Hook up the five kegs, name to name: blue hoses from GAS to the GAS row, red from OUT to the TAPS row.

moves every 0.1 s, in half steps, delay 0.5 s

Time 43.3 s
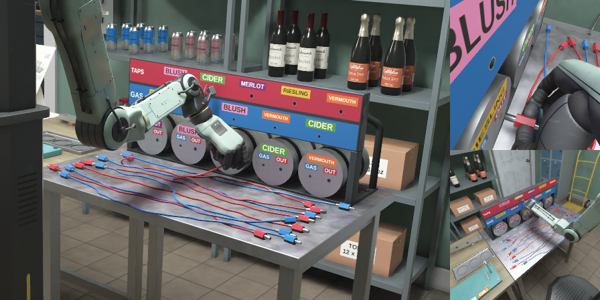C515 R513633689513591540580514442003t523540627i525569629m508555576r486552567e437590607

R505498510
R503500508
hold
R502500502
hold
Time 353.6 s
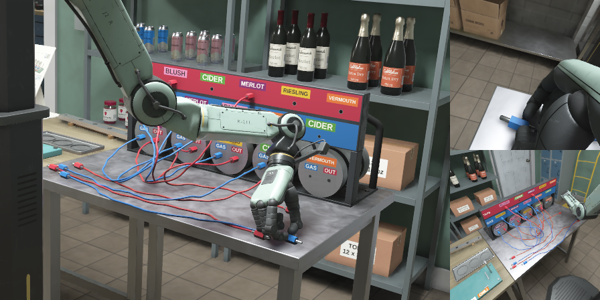C515 R544642584532593480435506424003t522539629i524570631m508552589r486548579e465571593

R500484500t500504499m500500498
R500478500t500504499i500496498r500500499
R498480500t500503500i500497499
Rt500503499i500497499m500500499r500500499
Rt500501501i500499501m500500505r500499504
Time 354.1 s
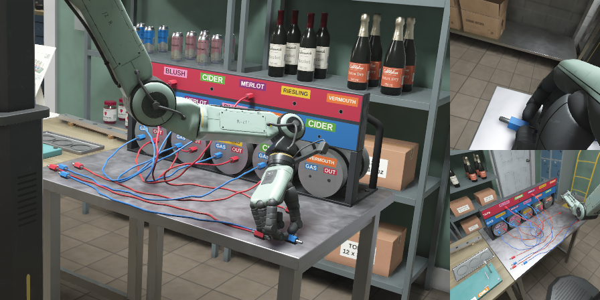C515 R544642584532592480435506424003t522539628i524569631m508552587r486549577e464571593

Rt499503502i500499502
hold
Rt500504500
Rt500503498i500497498
Rt501505497i501494497m500500499r500500499
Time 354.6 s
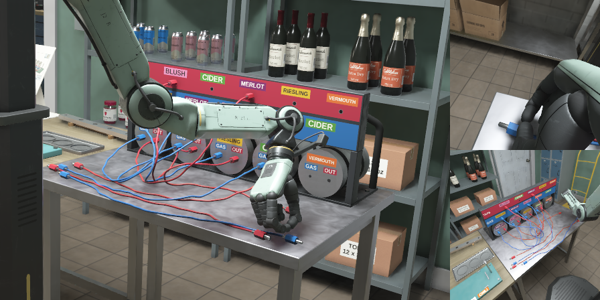C515 R544638584534592480435507424000t523544627i525564629m508552584r486549575e463572593

R502494506t500500498i500499498
R501490514t500492502i499509500r501500500
R501488518t500487502i498514500m500500501r500500501
R503488516t500488502i498514501
Rt500493500
Rt500498499
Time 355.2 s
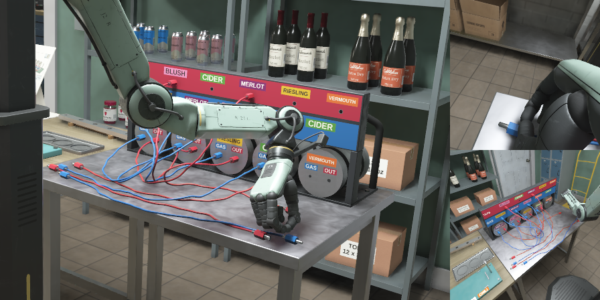C515 R544638584534592480435507424000t522548628i525563630m508552589r486548579e463572593

R498500500
hold
hold
hold
R501512490500498500500
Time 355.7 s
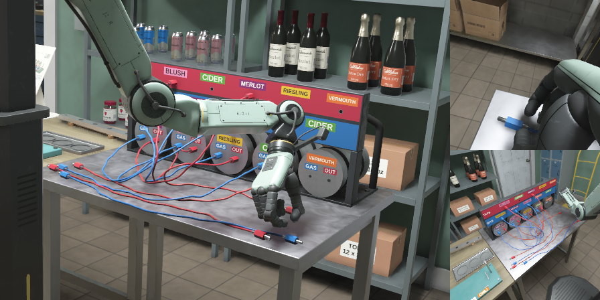C515 R545635588534592479435507424011t522535630i523578631m508552589r486548580e464571594

R501522484
R499528486
R499528492
R500526496
R500522498
R500516500500498500500t500502500i500498500
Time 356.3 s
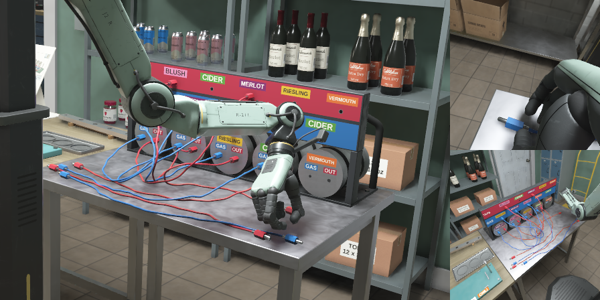C515 R545637587534592480436507424012t522534629i523579631m508552590r486548580e463571594

R500516500t500505500i501495500
Ri501495500
Ri501495500
Ri500495500
Rt500501500i500495500
